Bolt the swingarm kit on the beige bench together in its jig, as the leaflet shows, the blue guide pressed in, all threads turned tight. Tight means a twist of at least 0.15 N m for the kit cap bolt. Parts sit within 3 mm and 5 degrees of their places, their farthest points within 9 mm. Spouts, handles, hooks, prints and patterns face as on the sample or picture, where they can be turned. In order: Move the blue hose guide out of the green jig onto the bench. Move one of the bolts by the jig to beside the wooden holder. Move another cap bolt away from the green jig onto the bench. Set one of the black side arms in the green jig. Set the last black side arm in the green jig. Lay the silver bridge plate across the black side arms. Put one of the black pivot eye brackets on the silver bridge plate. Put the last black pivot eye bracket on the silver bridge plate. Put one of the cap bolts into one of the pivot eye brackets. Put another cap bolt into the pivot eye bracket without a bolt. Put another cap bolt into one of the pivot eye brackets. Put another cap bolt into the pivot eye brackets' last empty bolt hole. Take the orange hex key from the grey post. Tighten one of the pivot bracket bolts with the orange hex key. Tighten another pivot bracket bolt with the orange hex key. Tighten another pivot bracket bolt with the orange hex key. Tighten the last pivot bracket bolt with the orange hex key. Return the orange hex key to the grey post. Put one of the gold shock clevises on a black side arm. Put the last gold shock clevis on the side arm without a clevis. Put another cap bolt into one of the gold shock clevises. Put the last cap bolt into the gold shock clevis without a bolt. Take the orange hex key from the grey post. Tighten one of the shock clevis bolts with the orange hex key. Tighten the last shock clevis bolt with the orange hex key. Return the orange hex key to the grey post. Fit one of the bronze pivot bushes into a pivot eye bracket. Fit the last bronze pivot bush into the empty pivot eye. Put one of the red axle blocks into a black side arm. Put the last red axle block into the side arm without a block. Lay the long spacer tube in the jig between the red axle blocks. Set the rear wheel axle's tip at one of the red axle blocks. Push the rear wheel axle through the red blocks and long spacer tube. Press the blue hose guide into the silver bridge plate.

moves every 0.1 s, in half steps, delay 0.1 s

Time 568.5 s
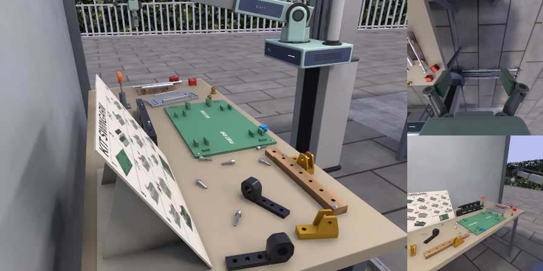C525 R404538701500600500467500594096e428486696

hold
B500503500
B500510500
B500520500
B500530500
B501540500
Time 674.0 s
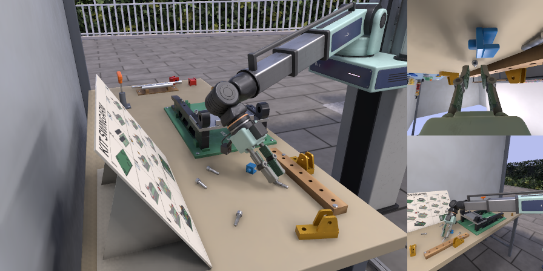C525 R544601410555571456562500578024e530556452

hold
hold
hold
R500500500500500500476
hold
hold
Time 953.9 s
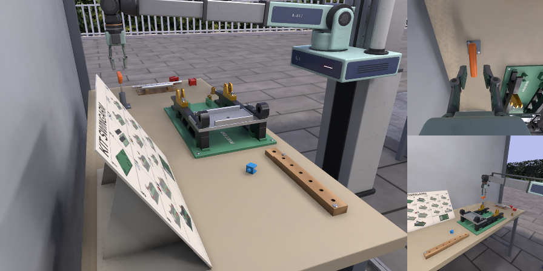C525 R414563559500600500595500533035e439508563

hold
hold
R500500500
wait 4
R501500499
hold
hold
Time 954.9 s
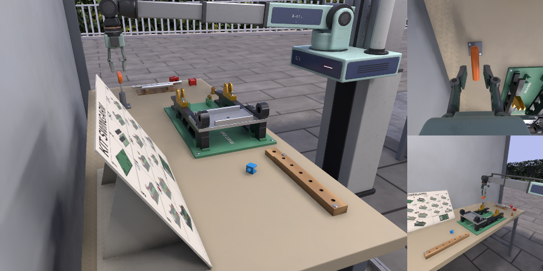C525 R413565559500600500595500532035e438510563

R500518500
R500536500500498500500
R500554500
R500556500
R500550500
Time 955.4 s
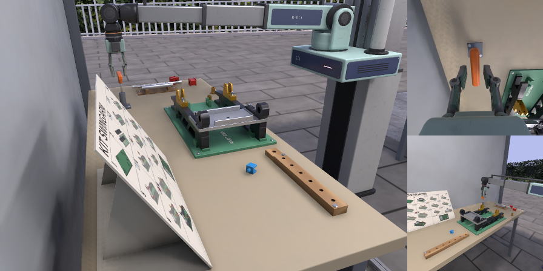C525 R413571559500600500594500533035e438514563

R500538500
R500524500
hold
hold
hold
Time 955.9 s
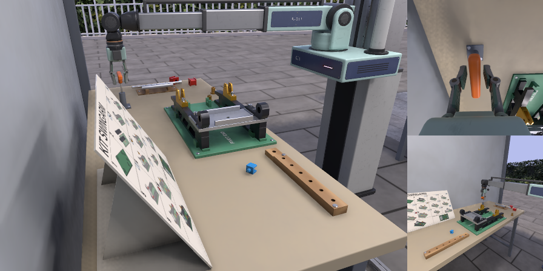C525 R413578559500600500594500533035e438521563

R500500500500500500465
hold
hold
hold
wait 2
R500496500
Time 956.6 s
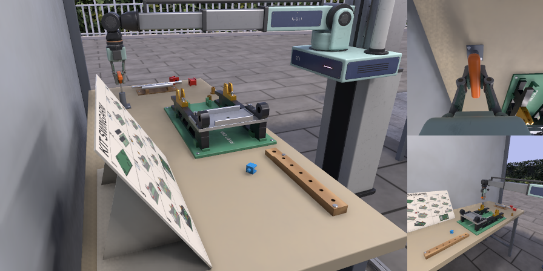C525 R413578559500600500594500533016e438521563

R500480500
R500460500
R500440500
R500428500
R500420500
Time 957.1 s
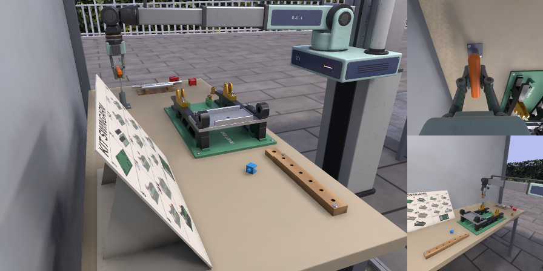C525 R413571559500600500594500533016e438516563

R500418500
R504418499
R513422496500496500500
R539434486500484500500
R568448474500470500500
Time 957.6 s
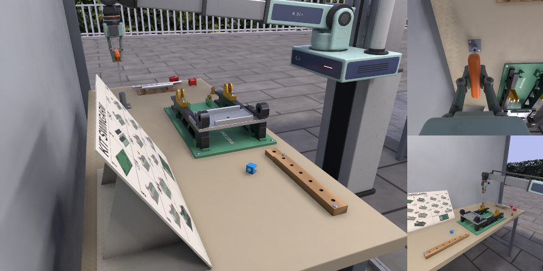C525 R414555559500600500594500533016e438501563

R592464464500460500500
R603472461500456500500
R607480459501454499500
R607484459501454499500
R609486458500454500500
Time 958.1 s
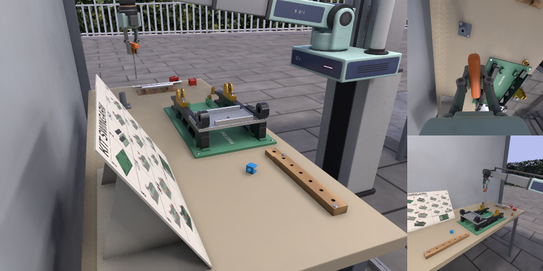C525 R434546551500600500580500561016e456494557

R610488459500456500500
R614492458499456499500
R616494457499456499500
R617496455499454499500
R618496454500456500500
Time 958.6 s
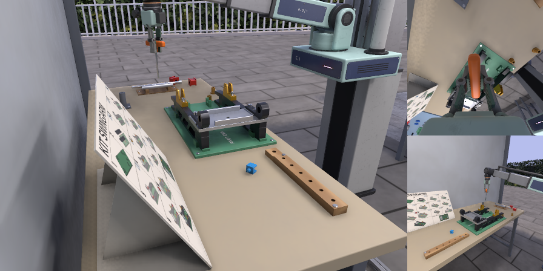C525 R459544541500600500555500584016e480492549

R620500452500456500500
R620504455501460499500
R614512458501468499500
R603516461500476500500
R576522471499486499500
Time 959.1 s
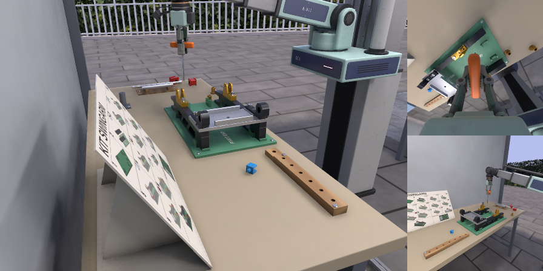C525 R484545531500600501528500596016e504493541

R548524483
R523518491
R508510497500500500500
hold
hold
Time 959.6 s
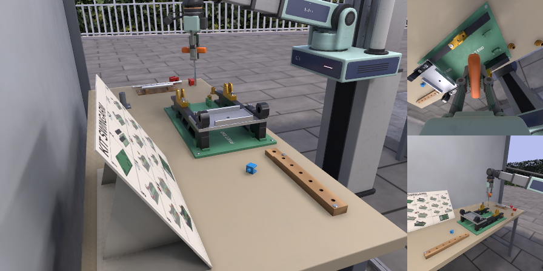C525 R493549528500600500523500597016e515497538

hold
R496490493500496500500
R491484486500490500500
R486484472500480500500
R480490463500472500500
R477498455500464500500
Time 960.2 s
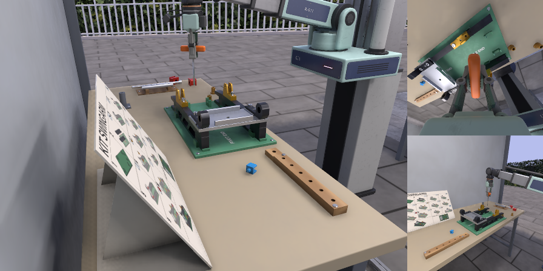C525 R491547526500600500518500598016e514495536

R473504451500462497500
R473510448500460497500
R473512448499460499500
R474516452500462500500
R478518456499468501500
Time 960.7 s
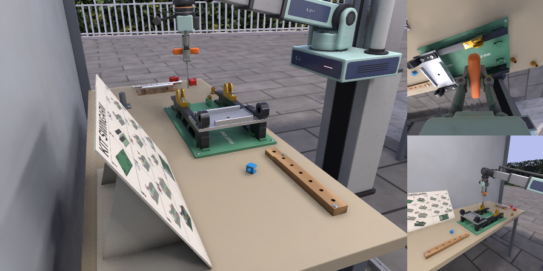C525 R486547517501600500493500600016e507496527

R484520468500476500500
R488518477500476500500
R493510490500446500500
R497504497500410500500
R499500501500382500500
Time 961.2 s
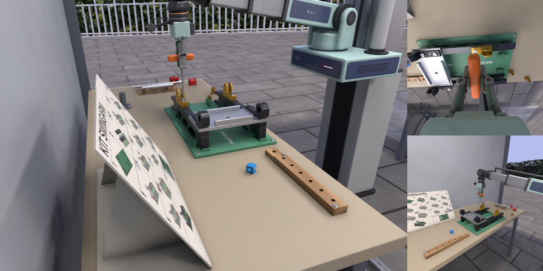C525 R482551509501600500466500594016e503499520

R499500501500372500500
R499500501500370500500
R500500500500368500500
R500498500500368500500
R500498500500368500500
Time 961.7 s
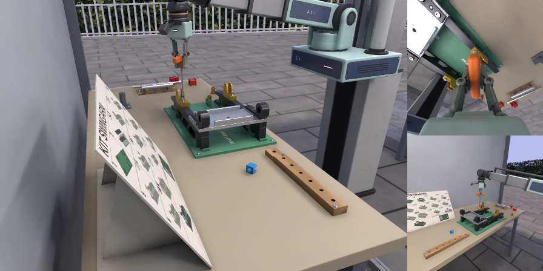C525 R482552509500600501404500530016e503499520

R497500500500368500500
R499500499500368500500
R499500499500368500500
R500500500500368500500
R500500500500368500500
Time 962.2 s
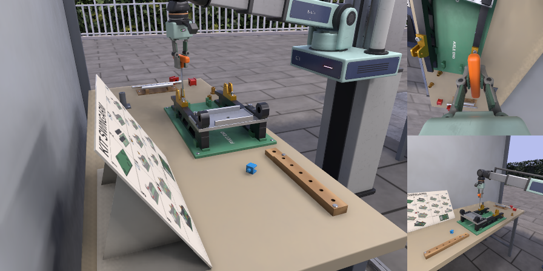C525 R482552509500600501417500444016e503499520

R500500500500368500500
R499498499500368500500
R499498499500376500500
R499498499500412500500
R500500500
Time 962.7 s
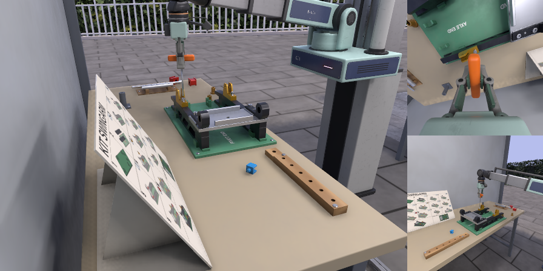C525 R481552509499600500510500400016e503499520

hold
hold
hold
R501508499500500500500
R501514499
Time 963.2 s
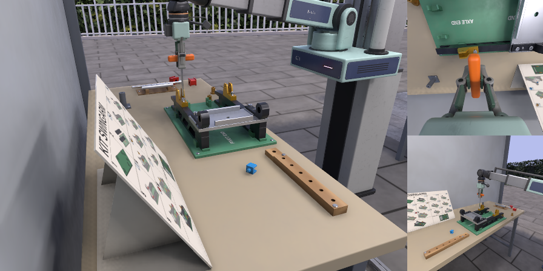C525 R481552509499600500529500404016e503499521

R501516499500510500500
R501510501500526500500
R501506501500562500500
R500502503500596500500
R499502501500620500500
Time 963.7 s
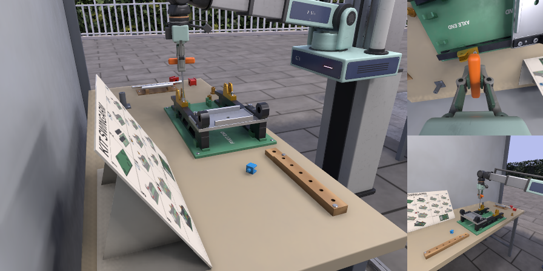C525 R482554509499600500508500400016e504501520

R500500500500628500500
R500500500500630500500
R500500500500630500500
R501502501500630500500
R501502501499630501500
